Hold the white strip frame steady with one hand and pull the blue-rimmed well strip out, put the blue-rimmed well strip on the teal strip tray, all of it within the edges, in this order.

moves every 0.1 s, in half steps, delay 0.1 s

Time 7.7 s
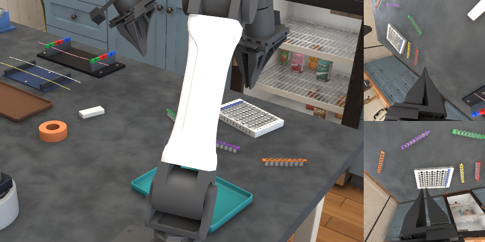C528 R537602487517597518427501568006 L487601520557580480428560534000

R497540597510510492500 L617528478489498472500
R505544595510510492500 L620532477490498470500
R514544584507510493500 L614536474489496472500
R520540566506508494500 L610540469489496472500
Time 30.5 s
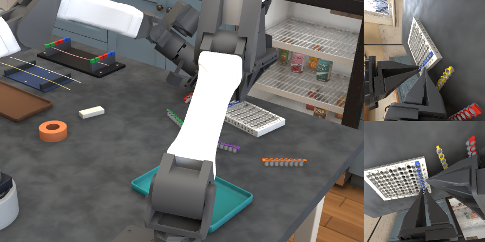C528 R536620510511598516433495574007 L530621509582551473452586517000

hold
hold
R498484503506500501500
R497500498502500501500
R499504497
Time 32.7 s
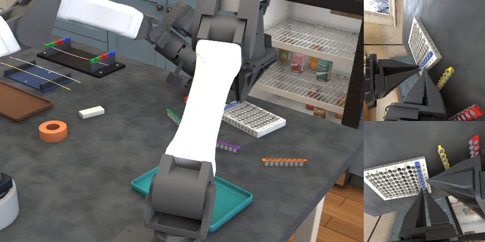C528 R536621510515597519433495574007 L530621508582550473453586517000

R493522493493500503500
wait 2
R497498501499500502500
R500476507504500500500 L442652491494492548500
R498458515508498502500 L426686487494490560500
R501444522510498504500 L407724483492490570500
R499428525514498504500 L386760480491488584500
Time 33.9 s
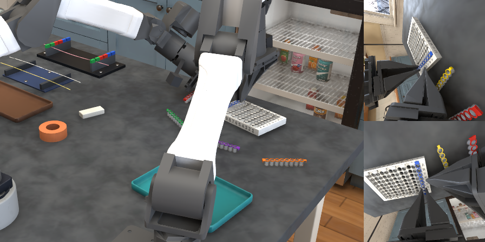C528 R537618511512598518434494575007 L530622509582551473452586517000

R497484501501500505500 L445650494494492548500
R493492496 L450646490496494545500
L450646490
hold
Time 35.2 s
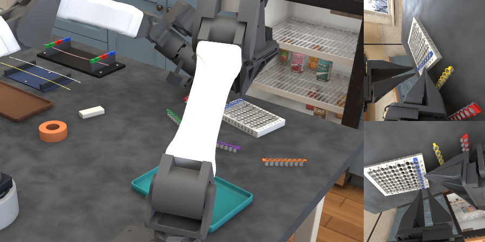C528 R535620508513598518433495575013 L530621509581552473451586517000

hold
hold
hold
R496502495
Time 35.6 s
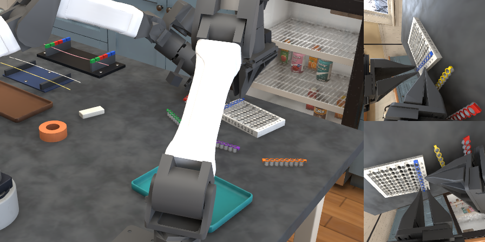C528 R535620509513597519433494574013 L530621509581552473451586517000

R494502494
hold
R497494501501500498500
hold
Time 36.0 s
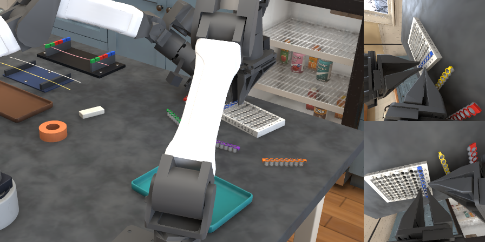C528 R535621508513598518433495574013 L530621509581552473451586517000

hold
R495508497497500501500
R489524491491500504500
R490528489
R490526489
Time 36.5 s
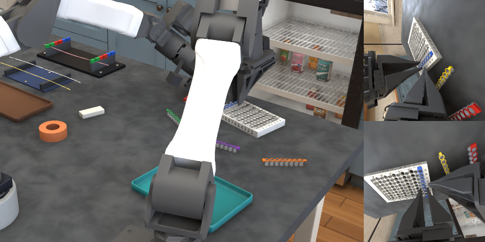C528 R534621508512598517433496574013 L530621509581552473451586517000

hold
hold
R488528488491500504487
hold
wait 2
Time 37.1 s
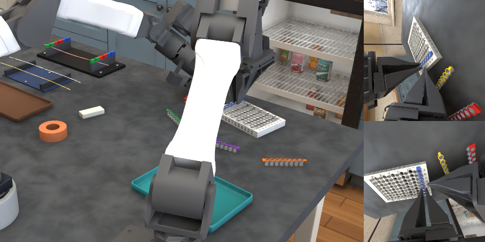C528 R534621508512598517433495574007 L530621509581552473451586517000

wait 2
R495504497496500502500
R500482507502500501500 L447650491493494545500
R500466512505498503500 L433682487493492554500
R498452518506498506500 L413722482493492566500
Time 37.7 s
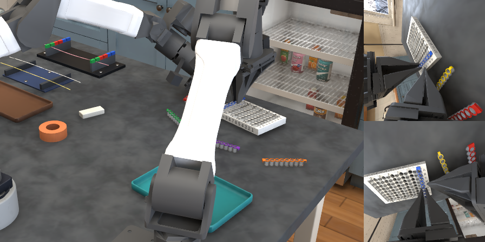C528 R535620508512598517434495575007 L530621508581552473451586517000

R497440520507498507500 L391758475490490578500
R497430520512500507500 L378778470490490585500
L389754474491490576500
R495448509511500505500 L408720481491492565500
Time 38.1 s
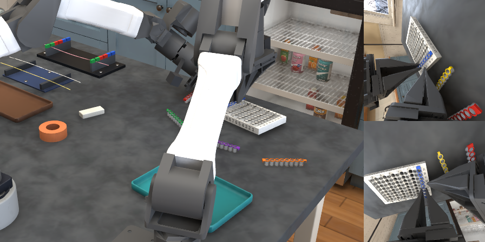C528 R535618510510598516434495575007 L530622508581552473451585517000

R495468501504498505500 L428684487492492556500
R495486497500498504500 L443654486492494547500
R493490496 L445650490493492545500
R494492491499500506500 L446650488
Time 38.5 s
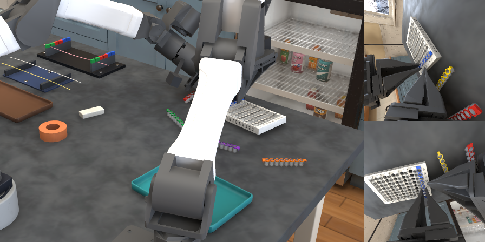C528 R535618510509598516433495574007 L530621509582551473453586518000

hold
hold
R496472507509498501510 L456608495495496535500
R496476502509500496506 L469568497496498526500
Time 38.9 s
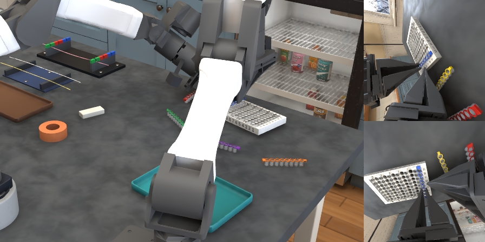C528 R535620508508599512433496575007 L530621509582550473453586518000

R500480500510500495500 L482530496498500515500
R501478503511500493500 L494500499500502507500
R499476506511500493500 L490496494506504501500
R492476505 L483500490513508498500
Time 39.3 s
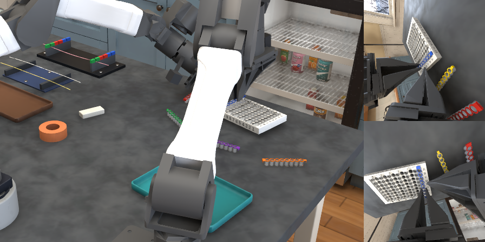C528 R534621506510599512433497575013 L530619508582550472453586518000

R485486498 L477506488
R480502490 L484500488507502500500
R484508488 L487500490
hold
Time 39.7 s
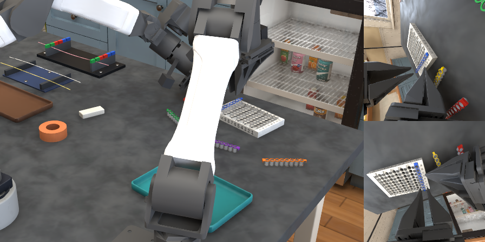C528 R532618506512598517433495574013 L527620506581551472454586523000

hold
hold
hold
L500490496
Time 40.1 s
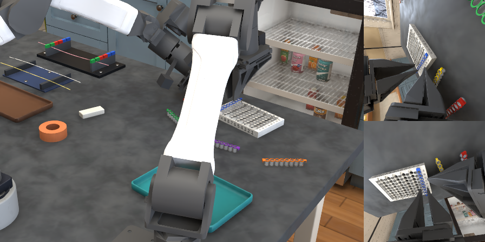C528 R531618506512598517433495574013 L526620506581551472454586523000

L500482496
L496484491
L495488490
L495490490
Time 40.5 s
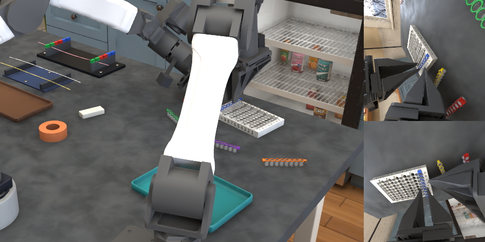C528 R531619506512598517433495574013 L526619505581552472453585523000

hold
hold
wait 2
R495498497503498499500 L503494495
R491498495504496500500 L504498493
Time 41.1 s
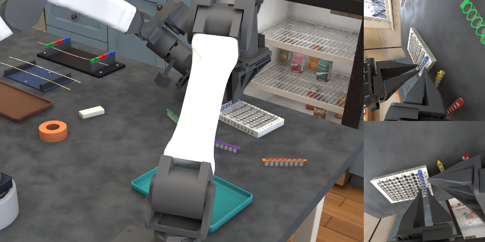C528 R531619505511598516433495574013 L525619504581552472453585523000

R491498495505492499500 L504504493
R492498498505492499500 L504508498
R494496499505494499500 L503512499
R497496501 L501518498
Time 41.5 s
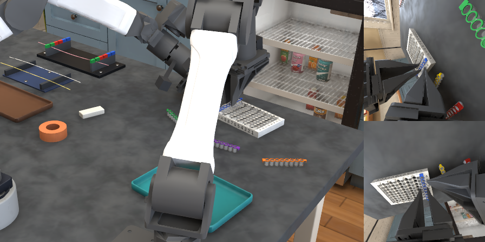C528 R530620504511598518430494572013 L526620503581552472454585524000

L499520497
hold
hold
L496520495
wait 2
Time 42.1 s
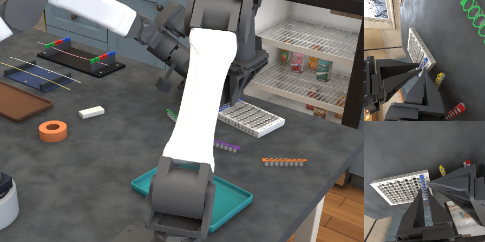C528 R530620504511597519430494571013 L526620504582550473456586525000

hold
R496502502 L482554496498498515500
R496510502502498501500 L469586497498494527500
R498516496497500501500 L458616493496492537500
R498518492493500500500 L444640492495490546500
R499520490490500501500 L443646489494492548500
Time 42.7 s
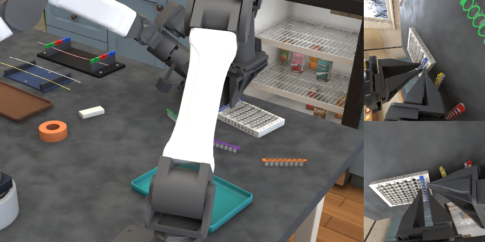C528 R530621504511598519430494571013 L526621504582551474455586525000

R495520492
L441646492
L441646492495490546500
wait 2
R498520492495500501487
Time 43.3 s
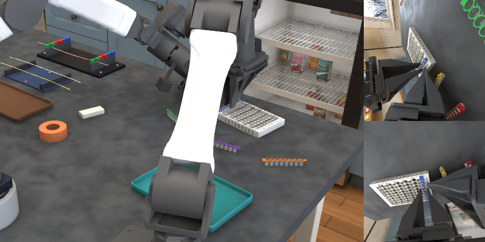C528 R530621504511598518430495571013 L526621504582551474454585525000

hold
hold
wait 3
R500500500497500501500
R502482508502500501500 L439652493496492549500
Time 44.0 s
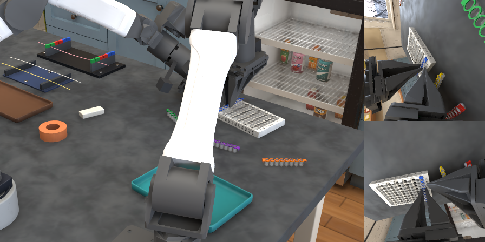C528 R530621504511598518430495571007 L526621504582551474454585525000

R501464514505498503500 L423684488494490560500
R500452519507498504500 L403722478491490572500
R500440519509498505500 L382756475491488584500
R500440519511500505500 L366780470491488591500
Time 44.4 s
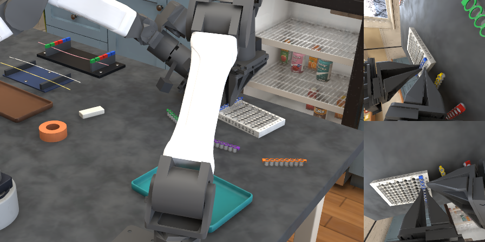C528 R530619504509598516430495571007 L526622504581552474453585525000

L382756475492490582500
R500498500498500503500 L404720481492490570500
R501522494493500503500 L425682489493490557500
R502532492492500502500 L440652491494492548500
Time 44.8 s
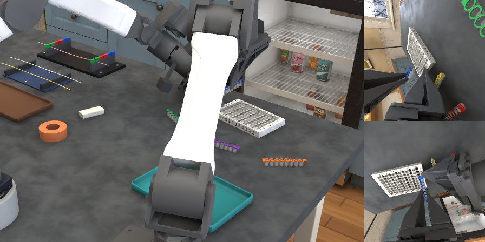C528 R530612507507597521430490571008 L526622504581552474453585525000

R501526494 L443648489495492546500
R501514494496500502500 L443648489
L442648495495492546500
hold
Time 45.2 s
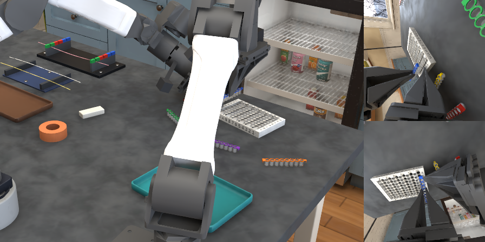C528 R530616506506598518430491571007 L526621504582552474454585525000

hold
R504494498 L458606493497494536500
R506484494 L469566497497496524500
R509476494500500500500 L480528502499498513500
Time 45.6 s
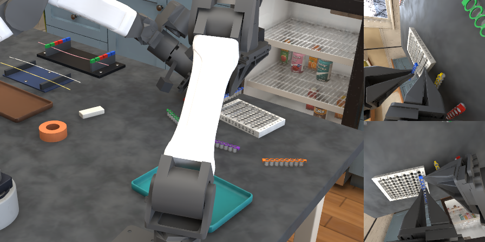C528 R530615506506598518430491571007 L526621504582551474454585524000

R505474489500502500500 L491490499501500505500
R493470458499516502500 L490464501502500504500
R480462425497530501500 L480444506
R473460399497538501500 L464428525506500506500
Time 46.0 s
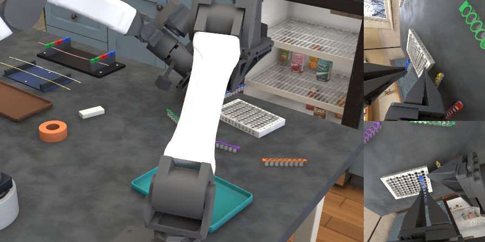C528 R530611500506599515434493575007 L524619504580553473452585523000

R472462396500542500500 L445422544509500508500
R469478394500542500500 L428430552512500512500
R468494387496542502500 L418444550509500515500
R469502385493544503500 L411458542508502517500
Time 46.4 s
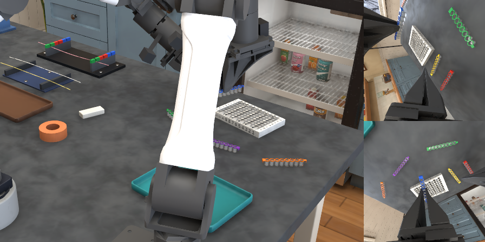C528 R524605481509599512456493590007 L514608511576560475446580527000

R467502389492542502500 L408466535507502519500
R467504389495544501500 L404470530507502519500
R468506391496544500500 L402472529507502519500
R466510390496542500500 L399476527507502519500
